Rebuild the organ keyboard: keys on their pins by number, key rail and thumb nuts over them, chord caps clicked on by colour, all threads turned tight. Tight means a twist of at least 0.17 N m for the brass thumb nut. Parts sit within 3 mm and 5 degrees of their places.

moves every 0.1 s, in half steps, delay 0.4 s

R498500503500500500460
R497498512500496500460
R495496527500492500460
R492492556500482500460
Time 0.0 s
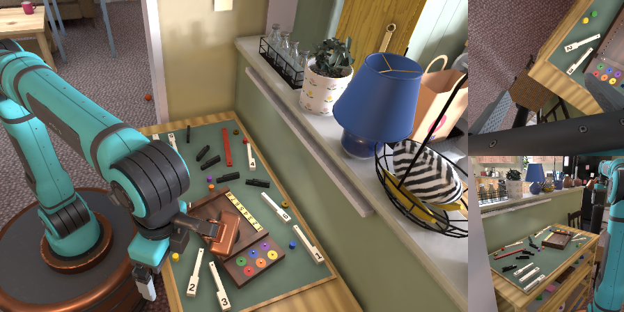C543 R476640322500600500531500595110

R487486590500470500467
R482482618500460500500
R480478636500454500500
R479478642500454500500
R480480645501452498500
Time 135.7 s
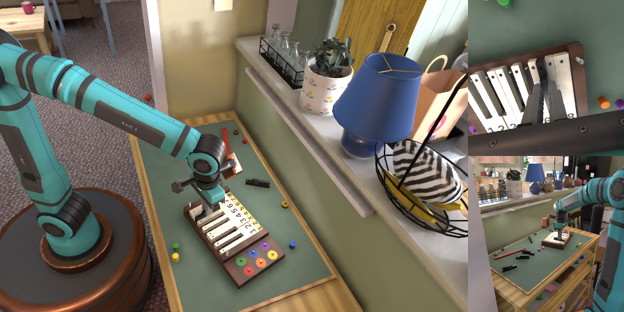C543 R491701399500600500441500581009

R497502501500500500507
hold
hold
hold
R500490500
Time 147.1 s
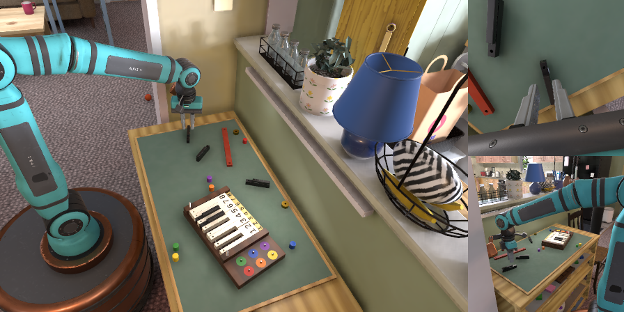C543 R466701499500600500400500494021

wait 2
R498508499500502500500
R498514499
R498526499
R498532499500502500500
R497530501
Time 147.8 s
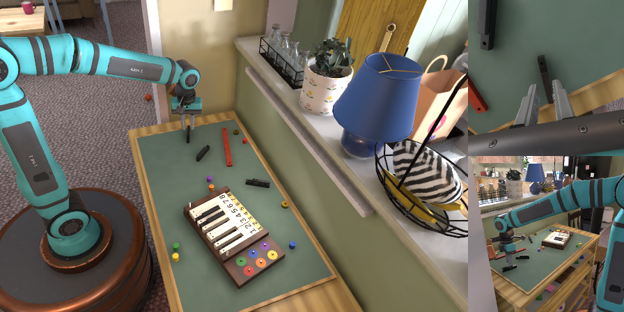C543 R466702500500600500400500493021

R499524502
hold
R498506499
hold
R498500499500500500495
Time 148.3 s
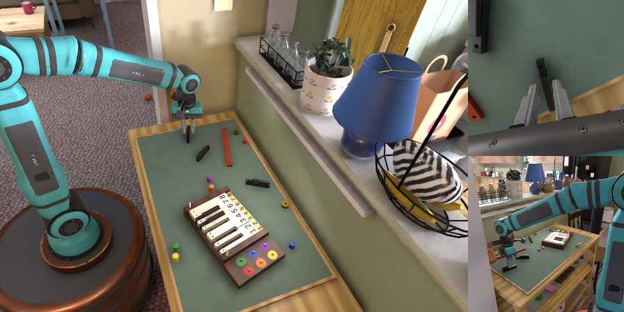C543 R466708500500600500400500495021

R498500499
R498500499500500500495
hold
R498500499500500500497
hold
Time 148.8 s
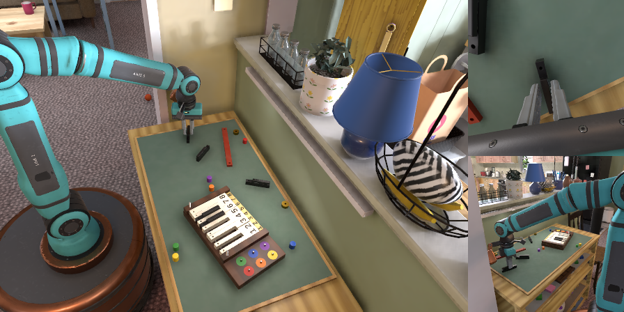C543 R466708500500600500400500495016

R498500499500500500497
hold
hold
hold
R497482501
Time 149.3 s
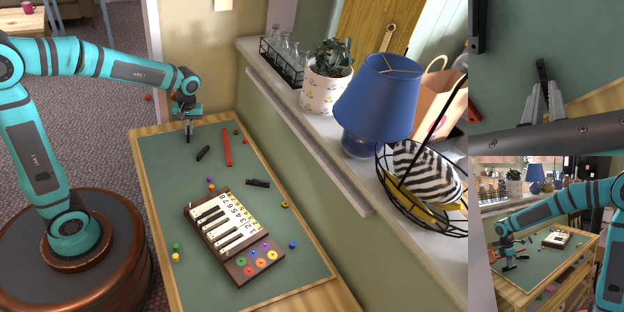C543 R466708500500600500400500495009

R498464499
R501456491500502500500
R504464474500506500500
R514468443500514500500
R522466410500522500500
R530464382498530499500
R534466368498534499500
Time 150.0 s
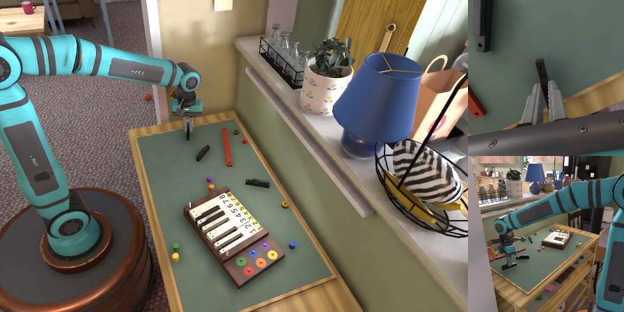C543 R466703500500600500400500495009

R535472362498536499500
R536476360498536499500
R534480359498536499500
R537482359498536499500
R537484359498536499500
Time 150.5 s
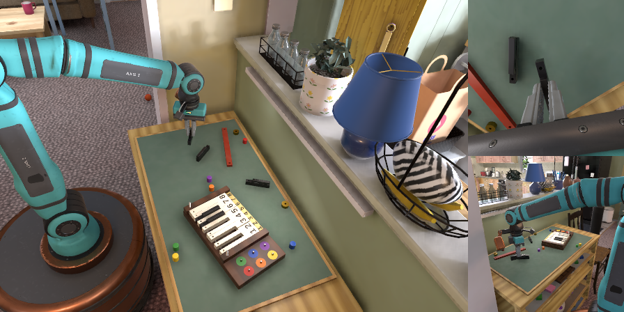C543 R472696480500600500401500513009

R538488357498536499500
R535492358498536499500
R535496358498536499500
R535498358498536499500
R538500357497536501500
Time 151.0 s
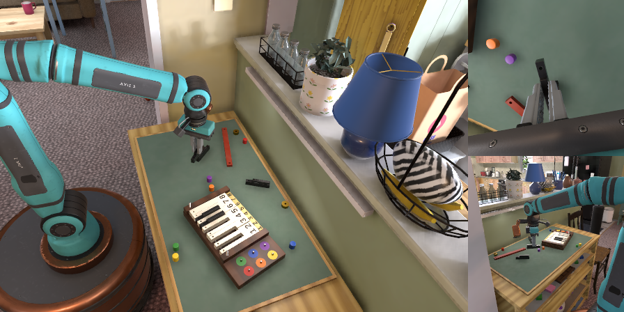C543 R480691451500600501408499538009

R538504357497536501500
R536506356497536501500
R535510358498536499500
R535516362498536499500
R530524382498530499500
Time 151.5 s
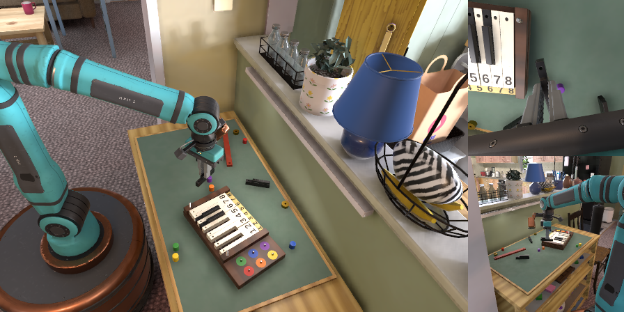C543 R489690421500600501421499561009

R523530409497524501500
R513530445
R507524474
R501514494
hold
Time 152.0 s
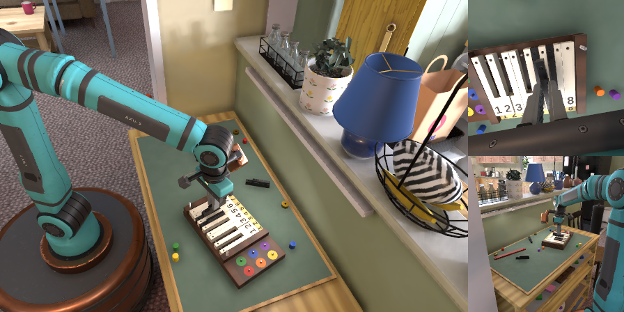C543 R496693394500600501438499578009

R499504502
hold
hold
hold
R497504498504502493500
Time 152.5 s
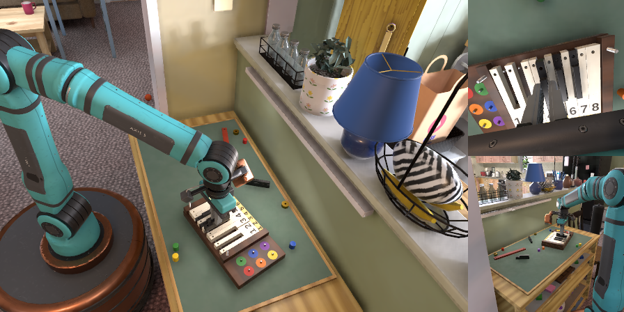C543 R498697389500600500441500581009

R498506496507502488500
R496508495
R497508498504500493500
hold
R500504500
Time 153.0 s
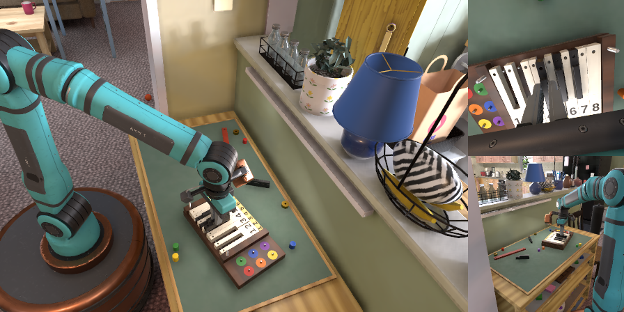C543 R498697388502600502442500581009

hold
hold
R498502503
R497504505
hold
hold
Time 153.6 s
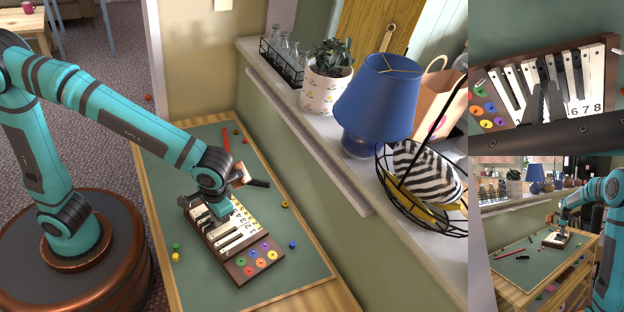C543 R498698388505600504442500581009

R498502499
R499504497
hold
R500504500
R499504502
R499506502499500502500
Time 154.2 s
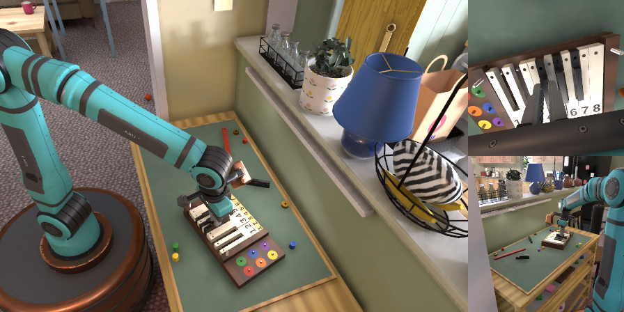C543 R498699388505600504442500581009

R499512502496500507500
R501518503494500510500
R501520503494500510500
R499518502
hold
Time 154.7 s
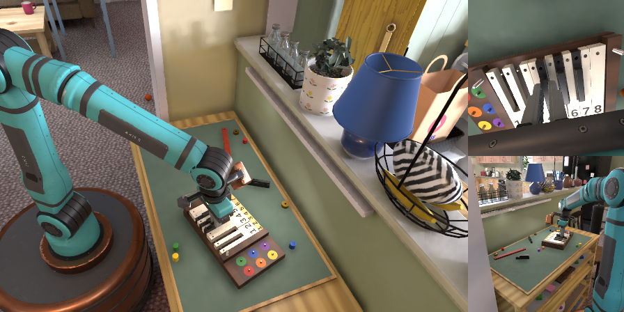C543 R498699388505600504442500581009

hold
hold
R500502500500500500507
hold
hold
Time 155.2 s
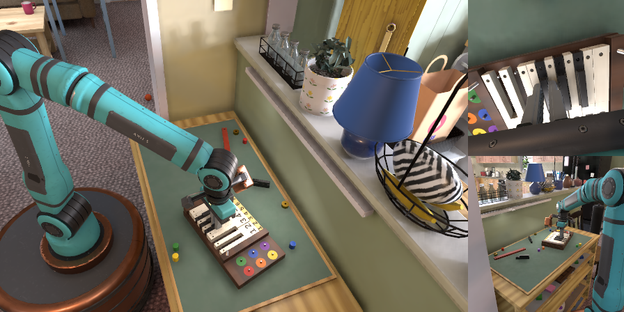C543 R498703388500600500442499581009

hold
R497500501
hold
hold
R497490501
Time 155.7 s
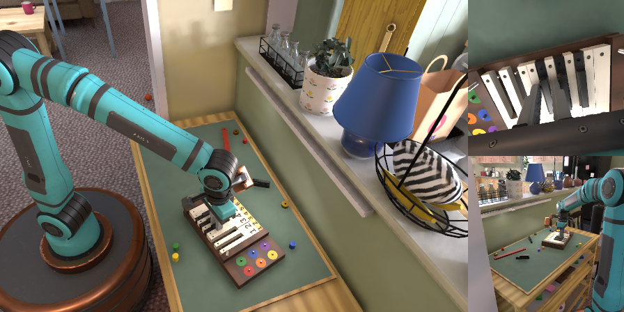C543 R498703388500600500442499581016

R499478502
R504472509499504497500
R513474522499510495500
R528476545499520490500
R543476568498530485505
R556478585498538480500
R559482595499544478500
R562490599502544478500
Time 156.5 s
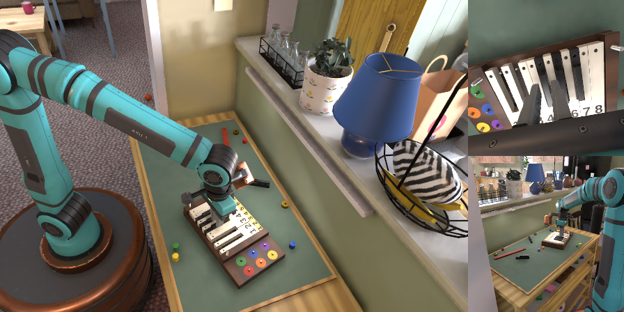C543 R499698390501600500444501583016

R563496600503546476500
R563502600506544475500
R563506600506544475500
R563510600508544475500
R562516599508542475500
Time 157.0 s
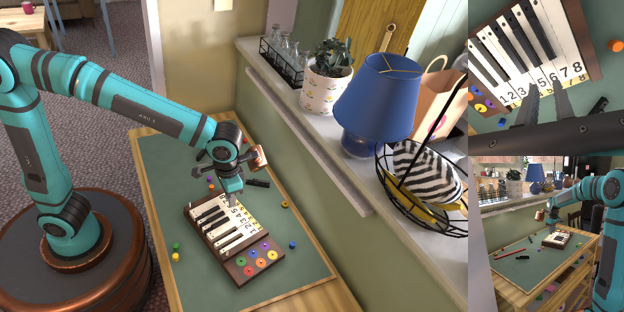C543 R511694408514599497470507595021

R559526592510540476500
R550532580508534479500
R536536557507524485500
R520530533505514491500
R506518513
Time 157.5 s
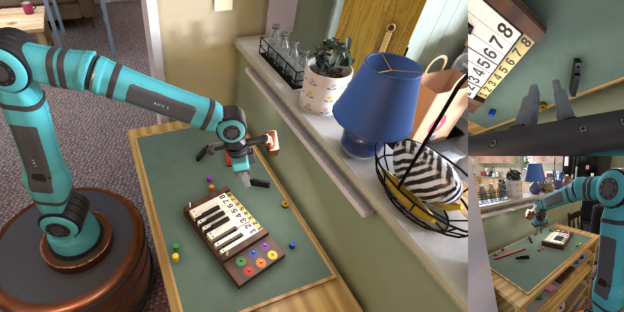C543 R524696429530595494503505600021

hold
hold
hold
hold
hold
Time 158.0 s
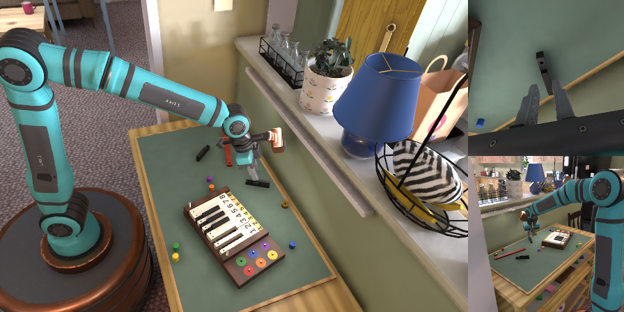C543 R530702439537593493518500598021

R498508499
R498514499
R498524499498498499500
R498530499
R498528499
R500520500
R498510499
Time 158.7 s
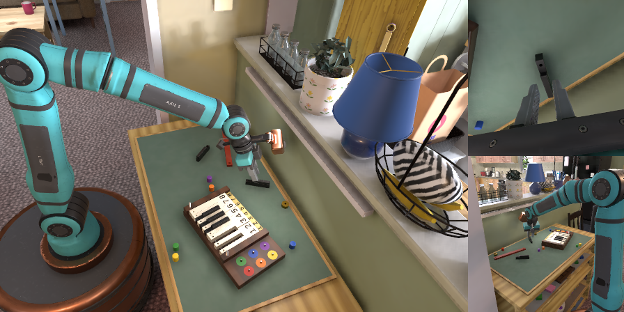C543 R530704439537593494517500598021

hold
hold
hold
R498500499500500500495
hold
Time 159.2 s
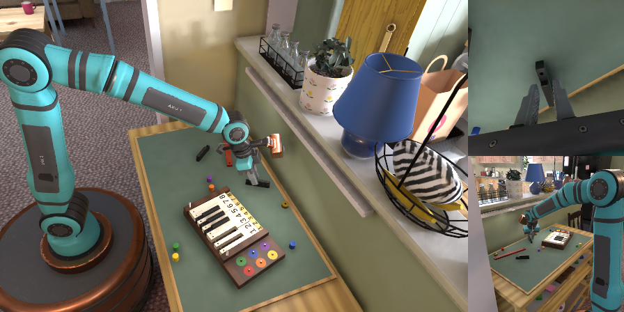C543 R530708439537593493517501599021

R498500499500500500495
hold
R499500502500500500496
hold
hold
R498500499
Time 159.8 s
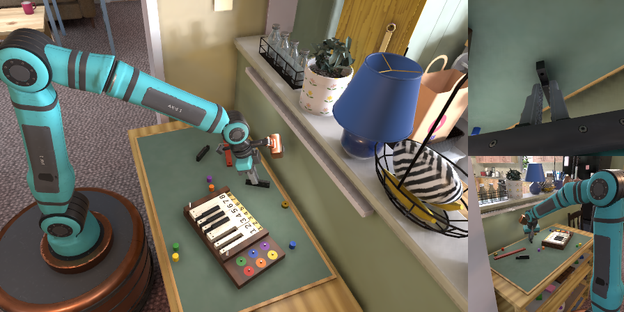C543 R530708439537593493517501599012

R498500499501500498497
hold
hold
hold
R498482499
R497464498
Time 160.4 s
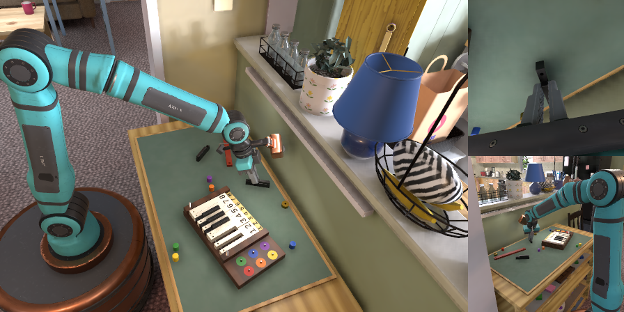C543 R530708439537593493517500599009

R494454491500496500500
R487458478501492503500
R475462449501480503500
R461458422500470504500
R447456395501460503500
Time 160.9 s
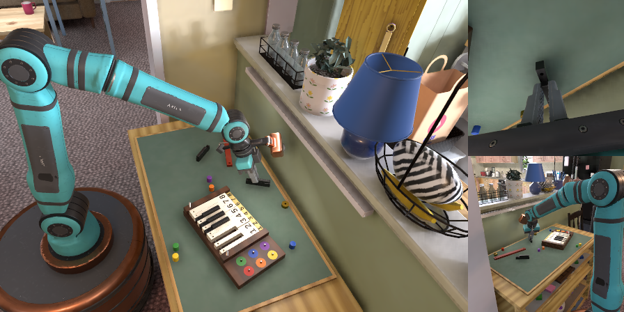C543 R530704439537593494517500599009

R441460382501456503500
R438470375501452503500
R438476375499450502500
R436482374500450500500
R437490373501450498500
